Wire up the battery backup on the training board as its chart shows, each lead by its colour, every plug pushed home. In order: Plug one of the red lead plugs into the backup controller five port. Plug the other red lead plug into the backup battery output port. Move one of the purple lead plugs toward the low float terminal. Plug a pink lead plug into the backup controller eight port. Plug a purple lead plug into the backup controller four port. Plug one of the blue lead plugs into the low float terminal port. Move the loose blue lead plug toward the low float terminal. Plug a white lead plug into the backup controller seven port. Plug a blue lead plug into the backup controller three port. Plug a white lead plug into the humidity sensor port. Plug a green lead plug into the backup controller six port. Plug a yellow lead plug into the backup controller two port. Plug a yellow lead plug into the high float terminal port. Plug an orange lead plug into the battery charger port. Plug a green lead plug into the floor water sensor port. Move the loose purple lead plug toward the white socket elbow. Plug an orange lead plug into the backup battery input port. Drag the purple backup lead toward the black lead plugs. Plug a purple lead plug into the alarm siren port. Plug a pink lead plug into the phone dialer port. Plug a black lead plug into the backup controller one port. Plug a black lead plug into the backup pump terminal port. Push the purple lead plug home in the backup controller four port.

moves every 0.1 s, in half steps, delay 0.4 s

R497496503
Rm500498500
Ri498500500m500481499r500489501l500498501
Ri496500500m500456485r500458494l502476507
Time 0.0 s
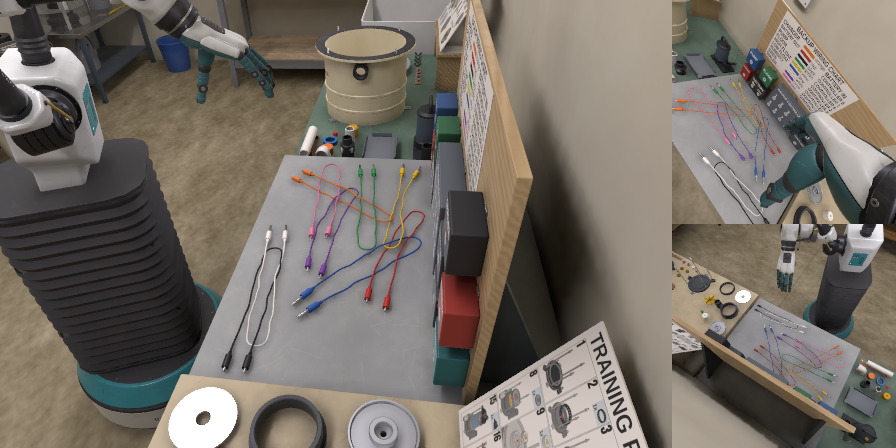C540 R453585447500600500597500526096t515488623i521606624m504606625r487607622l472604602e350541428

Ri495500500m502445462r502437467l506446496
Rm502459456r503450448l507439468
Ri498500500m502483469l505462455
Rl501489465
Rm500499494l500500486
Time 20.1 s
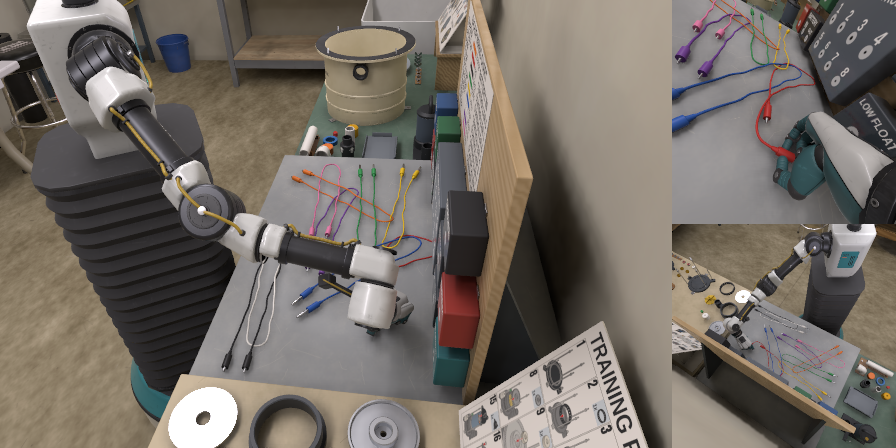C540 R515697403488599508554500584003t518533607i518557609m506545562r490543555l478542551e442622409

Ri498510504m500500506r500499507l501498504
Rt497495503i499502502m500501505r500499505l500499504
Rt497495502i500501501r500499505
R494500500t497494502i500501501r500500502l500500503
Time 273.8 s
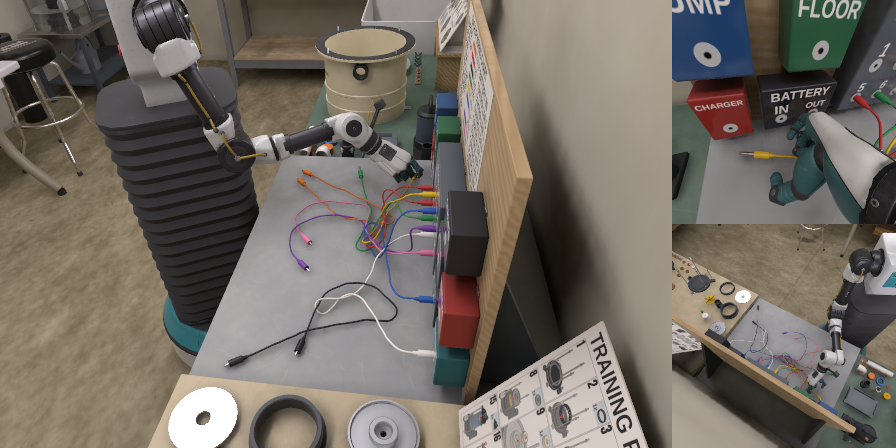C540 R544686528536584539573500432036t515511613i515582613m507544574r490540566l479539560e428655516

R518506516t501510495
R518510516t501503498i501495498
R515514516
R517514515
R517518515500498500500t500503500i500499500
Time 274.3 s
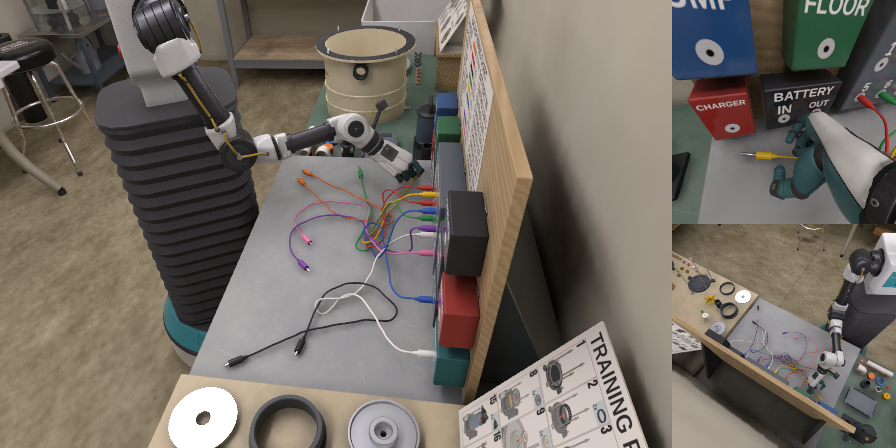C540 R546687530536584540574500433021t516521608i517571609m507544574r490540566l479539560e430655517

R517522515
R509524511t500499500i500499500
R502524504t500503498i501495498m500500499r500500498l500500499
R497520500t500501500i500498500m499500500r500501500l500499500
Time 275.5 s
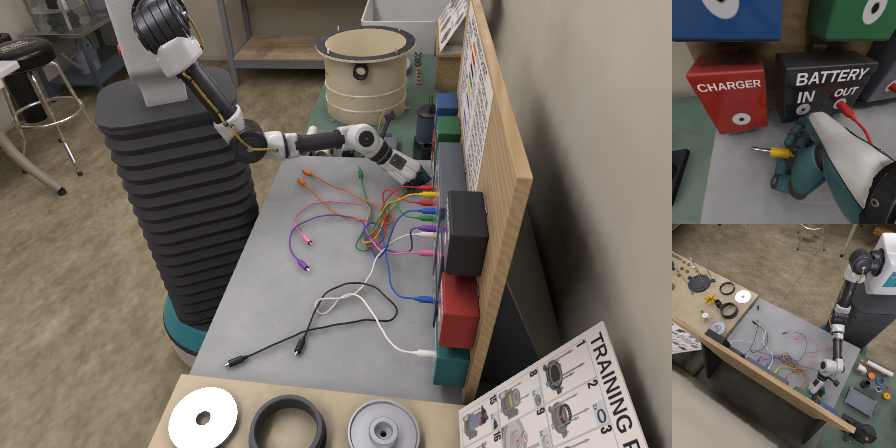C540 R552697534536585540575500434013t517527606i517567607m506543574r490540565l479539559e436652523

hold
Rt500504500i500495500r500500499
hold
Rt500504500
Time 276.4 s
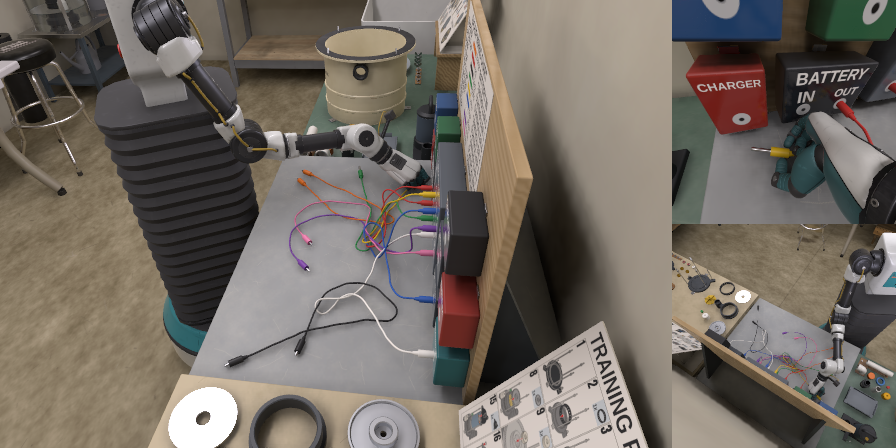C540 R552698534536585539575500433008t517530606i518563608m506544574r490540566l479539560e436652523

Rt501513495i502490494m500500497r500501498l500501498
Rt502521490i503485489r500500497l500500497
Rt503521489i504483489m500500497r500500497l500500497
Ri503483489m500500497r500500497
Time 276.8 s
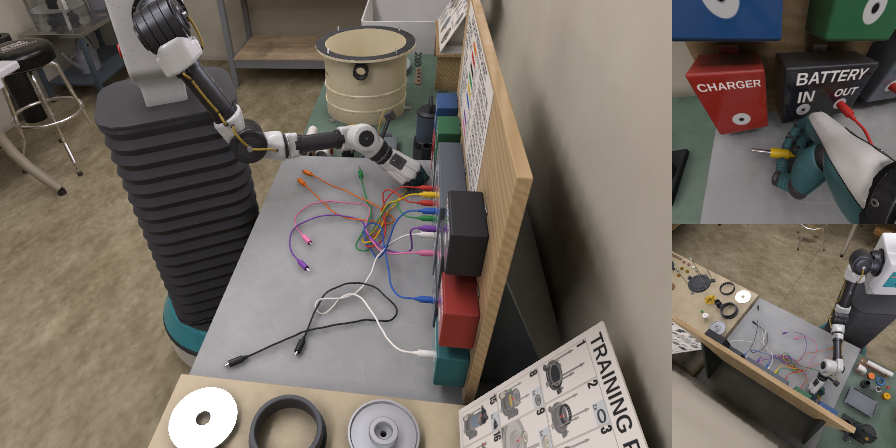C540 R552698534536585539575500433006t517530606i519558608m506544574r490540566l479539559e436652523

Rt502520488m500500497r500500497l501501498
Rt502520488i504482489m500500497r500500497l501501498
Rt502520488m500500497r500500497l500501498
hold
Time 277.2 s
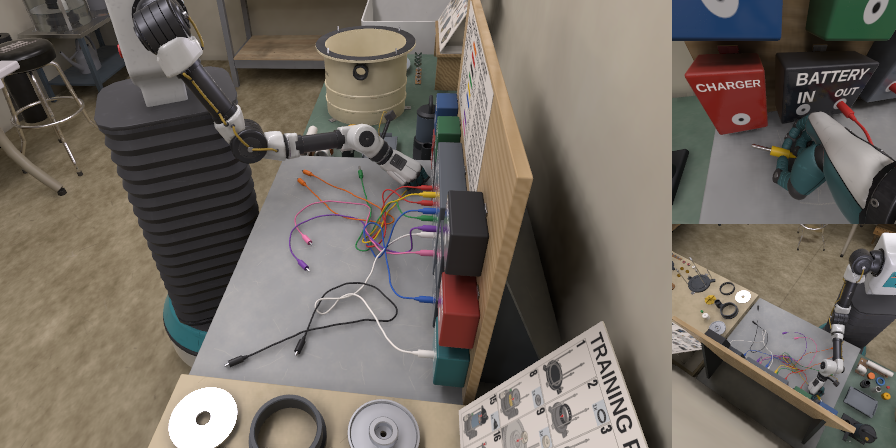C540 R552698534535585540575500434001t518533606i519556606m506544571r490540563l479539557e436652523

R495500503t502520487i504481488m500500497r500501497l500500498
R486476501498502499500
R474446496497504497500m500500497l500501498
R464408484491510495500t502521487m500501498r499501499
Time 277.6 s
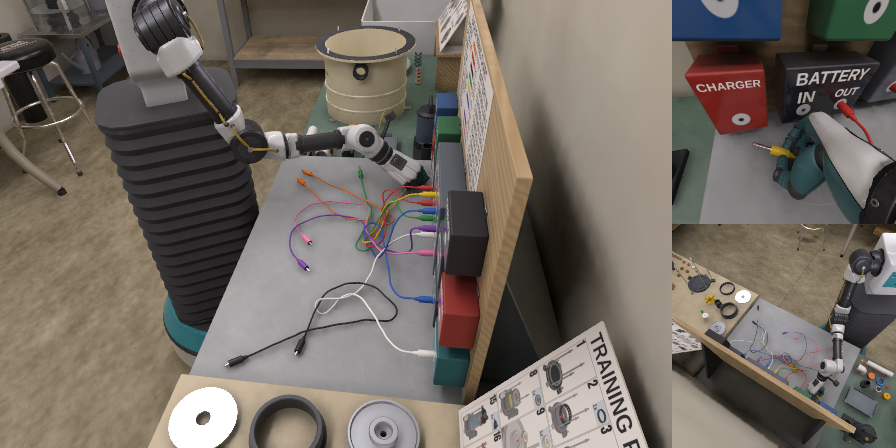C540 R552698534535585540575500434001t518534606i519556607m506544567r491540560l479540554e436652523

R455388469487516491500
R454380452481522488500
R459386437478524486500r500502499l500500499
R465394424478526486500
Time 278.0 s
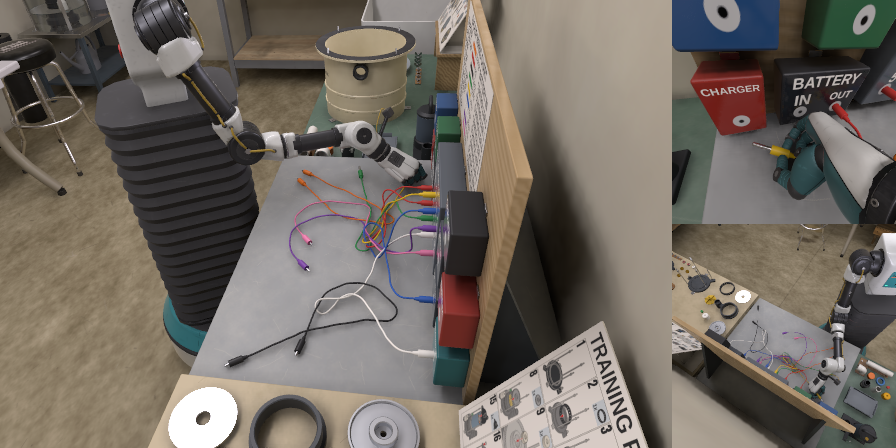C540 R550693533536585538574499433001t518534606i519556607m507544564r491541557l479541552e433653522

R469404411478528486500
R472414398478528486500
R474426390479530484500
R475438383480530483500
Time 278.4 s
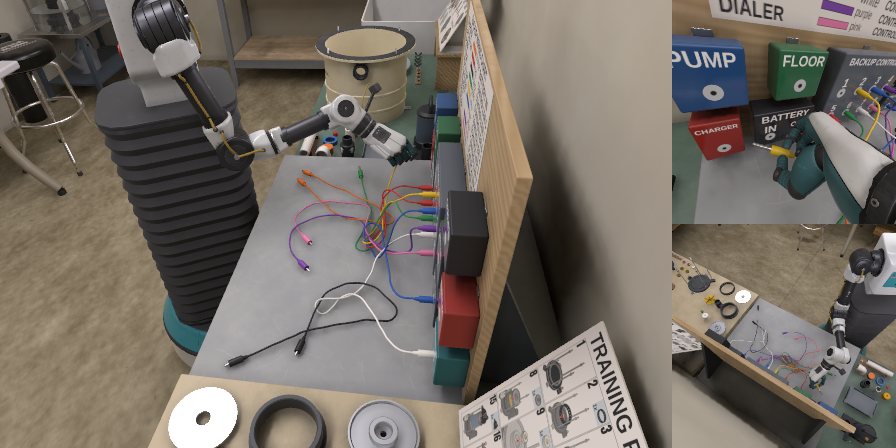C540 R542671524547585523564485424001t518535607i519556607m506545563r490542556l478542551e426656519

R475448380482530484500
R475458377485530487500
R475468374488530487500
R473480373489530488500
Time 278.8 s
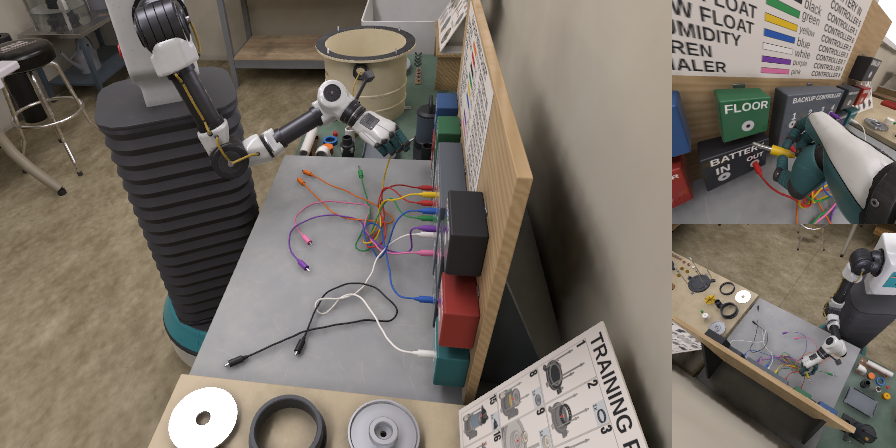C540 R537654503558581501546468417001t518535607i519556607m506545563r490543556l478542551e425655508

R473486373491528492500
R472492374494526495500
R469498372494524498500
R471504373497524500500
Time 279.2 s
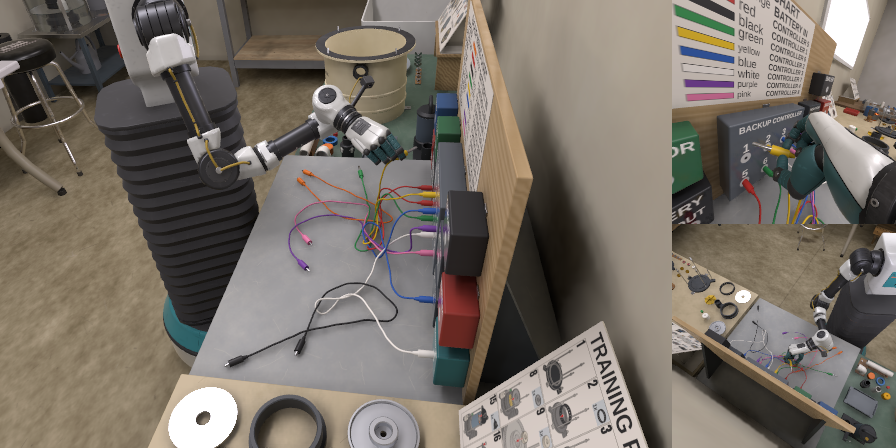C540 R532645476564574480524456414001t518535607i519556607m506545563r490543556l478542551e423649485

R473508373499524502500
R479514375502524504500
R485520375502524507500
R500528385503522508500
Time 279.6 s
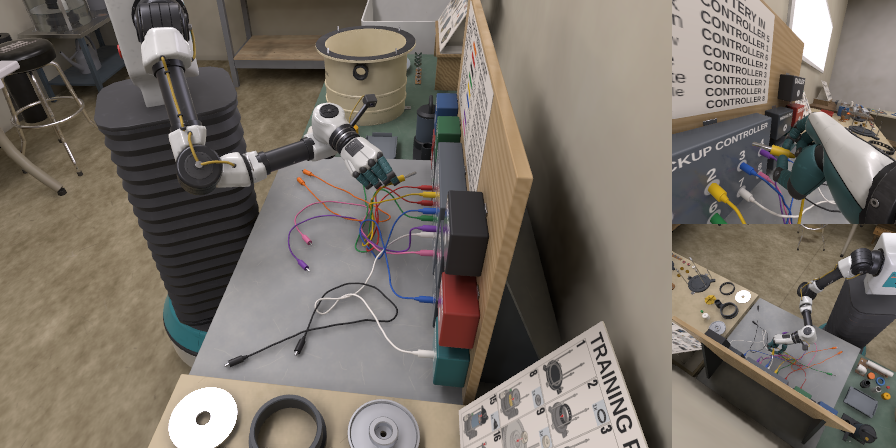C540 R527644449563570465506451413001t518535607i519556607m506545563r490543556l478542551e420633462

R513534397503520508500
R523532432503512505500
R528526466
R519514490502500501500
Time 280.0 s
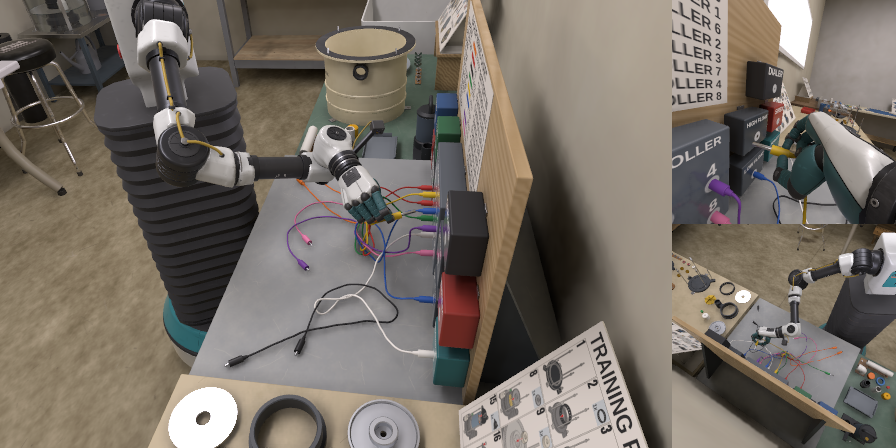C540 R523648422555571456493451413001t518534607i519556607m506545563r490543556l478542551e420616449

R507504501
hold
hold
hold
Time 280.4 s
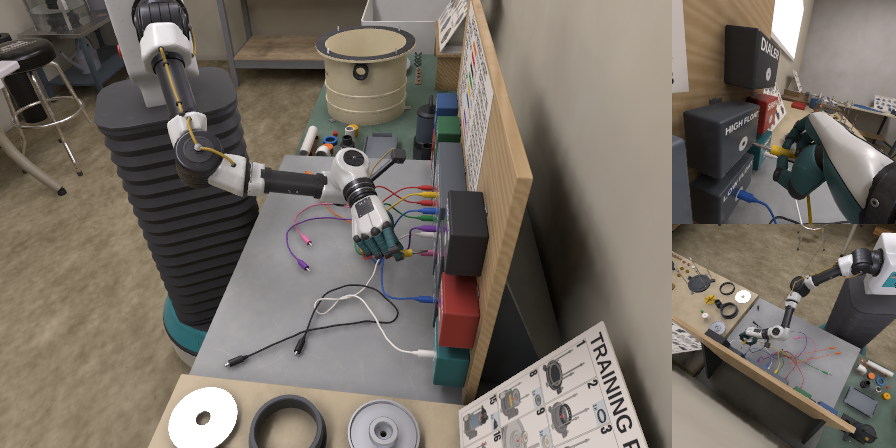C540 R527655406547574453486453413001t518534607i519556607m506545563r490543556l478542551e427624456

hold
R500496506
hold
hold
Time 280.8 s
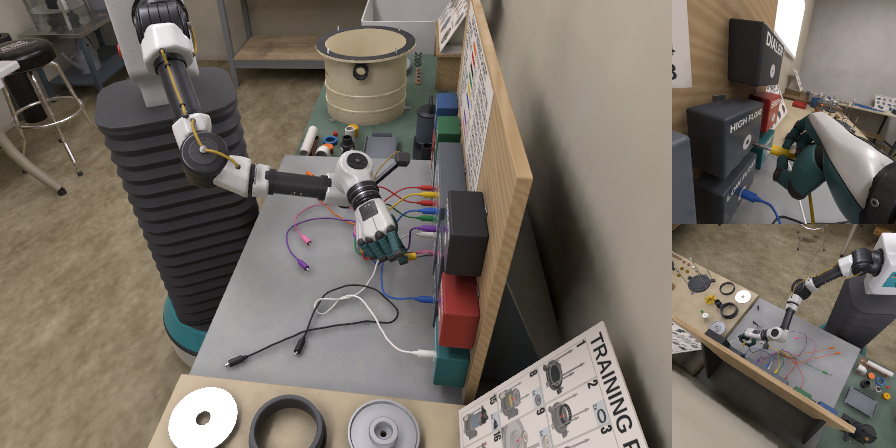C540 R528656406547575453487454412001t518534607i519556607m506545563r490543556l478542551e428625458

hold
R500496500499504504500
R503496500499514510500
R507496501501520514500
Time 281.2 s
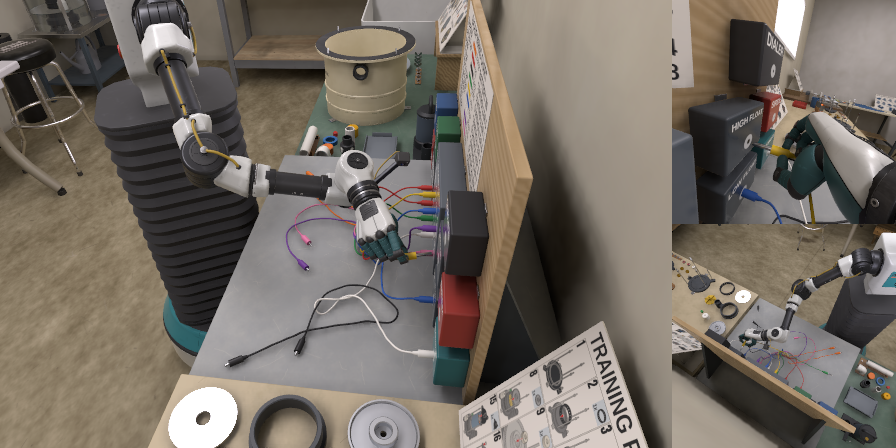C540 R528656406547575453487454412001t518534607i519556607m506545563r490543556l478542551e428625458

R509496502502524515500
R509496502502520513500
R506496502
R504496501499504502500
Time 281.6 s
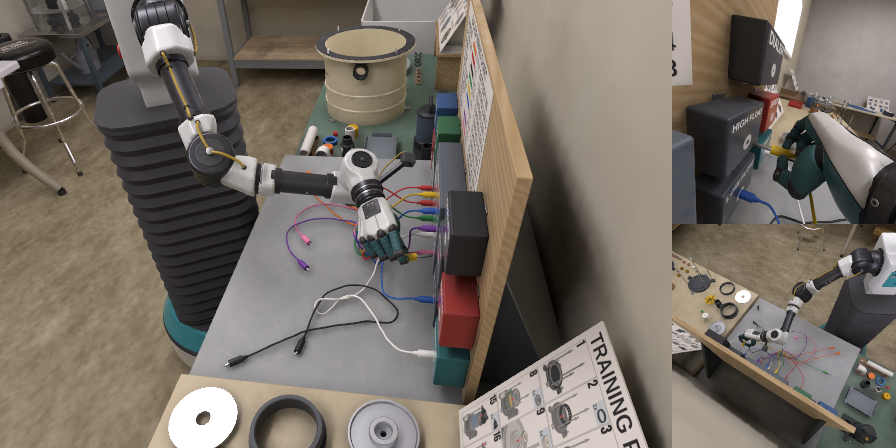C540 R528656406541577450483453413001t518534607i519556607m506545563r490543556l478542551e431627461

R503496500
R506494500500500500500
R507494501
R508496499
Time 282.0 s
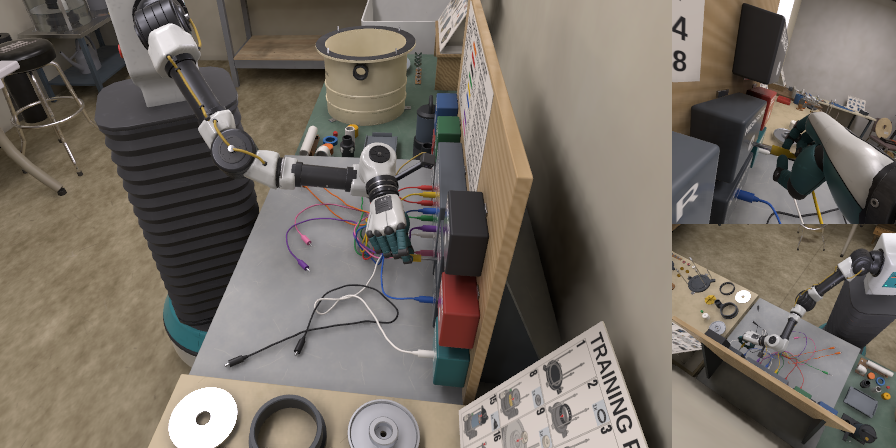C540 R530656406530580447477452415001t518534607i519556607m506545563r490543556l478542551e441630470

R508496499
R507496501
hold
R496496502
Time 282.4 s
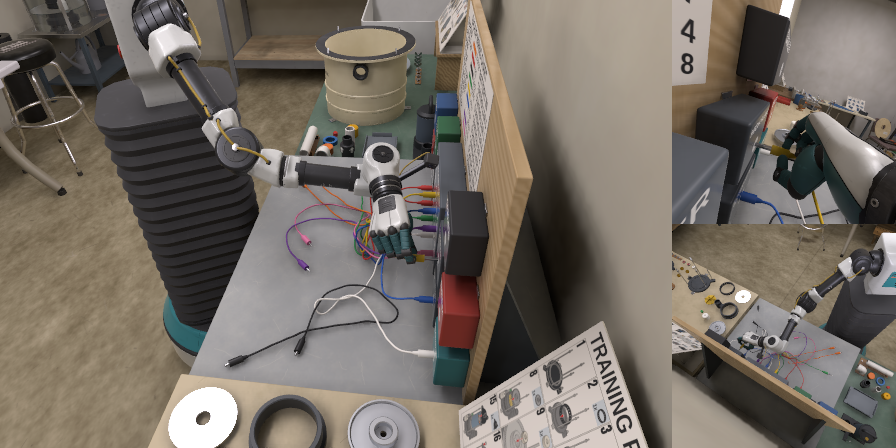C540 R531656406529580447477452415001t518535607i519556607m506545563r490543556l478542551e444629471

hold
hold
R499496502
hold
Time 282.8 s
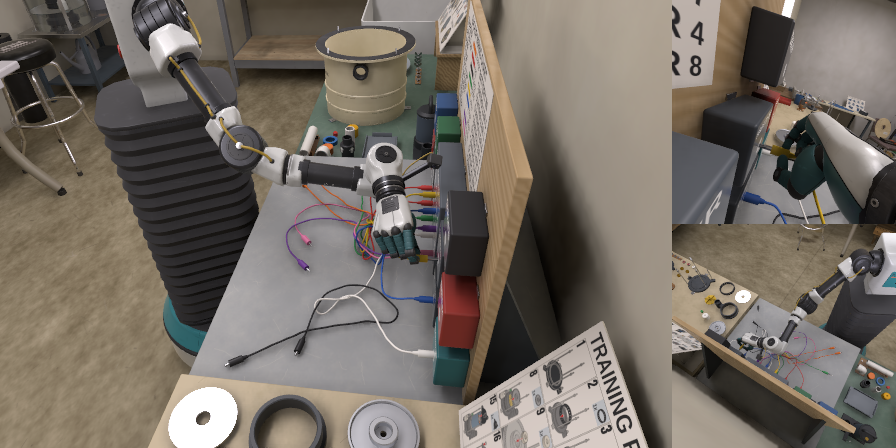C540 R533656405530580447477452415001t518535607i519556607m506545563r490543556l478542551e446629473

hold
R506494502
R511494502
R516494503
R519494503
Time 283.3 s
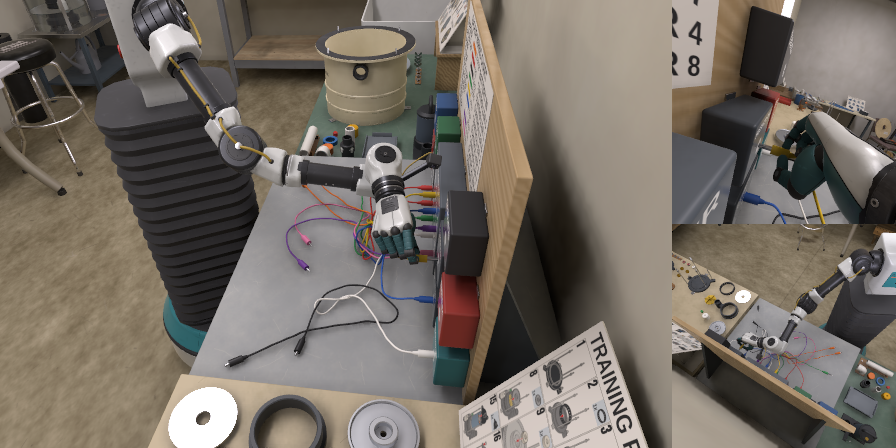C540 R532656405530580447477452415001t518535607i519556607m506545563r490543556l478542551e445629473

R519496503
R519494503
R521494503
R526496501
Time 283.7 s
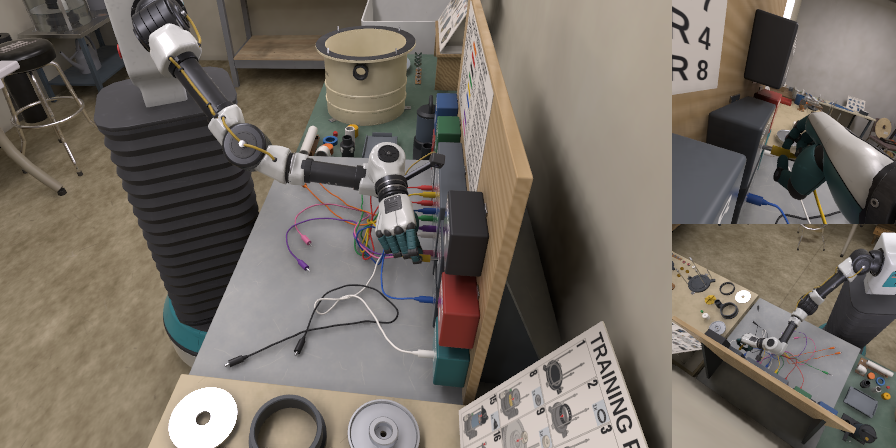C540 R534656405529580447477452415001t518535606i519556607m506545563r490543556l478542551e448629474

R528496501
R526496501
R519494503
hold
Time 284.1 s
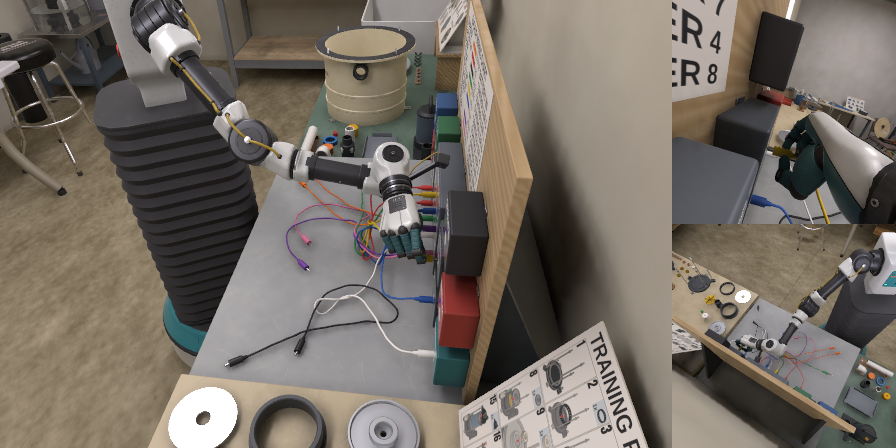C540 R536656405529580447477452415001t515535606i519557608m506545563r490543556l478542551e451628477

hold
R503496503t504515492i503485491
R496496502500500500500t502505498i501494498
R495496503t500499500i500501500
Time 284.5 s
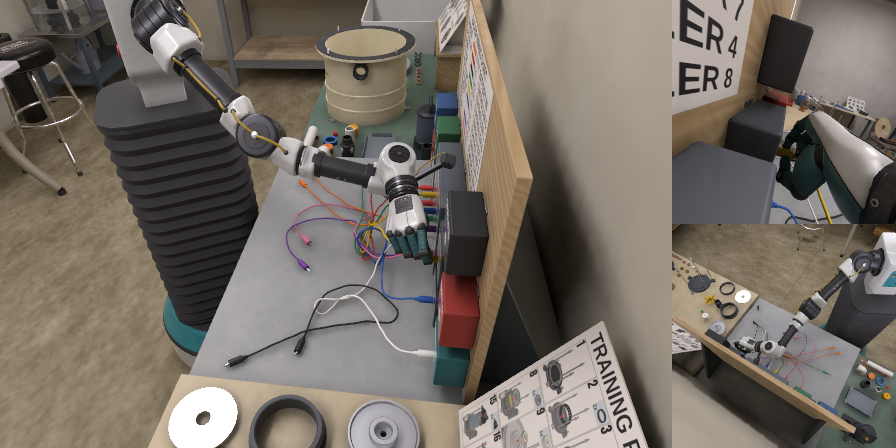C540 R539656405529580447477452415000t514535606i519557608m506545563r490543556l478542551e455626480

R495494503t500497500i500503500
R492494503t499495500i499504500
R486490504t500484501i498517499m500499505r500498504l500499504
R473478503t499480507i497524505m500498507r500499503l500499503
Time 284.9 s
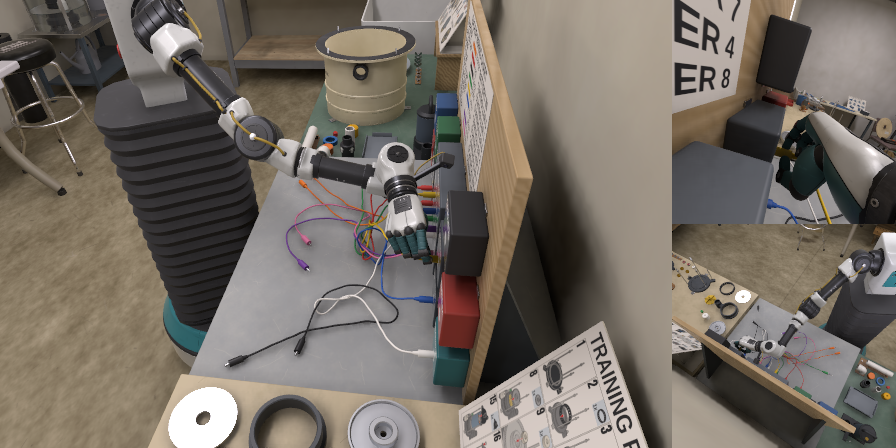C540 R538656405530580447477452415001t515535606i519557608m506545563r490543556l478542551e454626479

R462466504502500501500t500486505i497518505m500499508r500498507l501498506
R453470520508496507500t501492504i499508504m500500506r500499504l501500503
R452482543515492513500m500501504r500500504l500500503
R452498570523484523500t500498500r500500502l500500502
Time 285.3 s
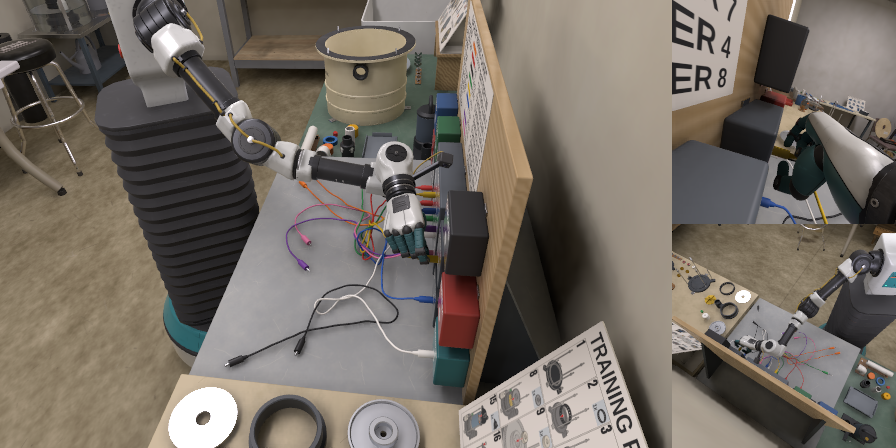C540 R537655405529580447477452415018t514523607i517569608m506544566r490542558l478541553e452627477

R453512589527476529500t500499500m500500501r500500502
R461526605531470535500
R469534611531466538500r500499501l501500501
R479538615534462538500r500499501
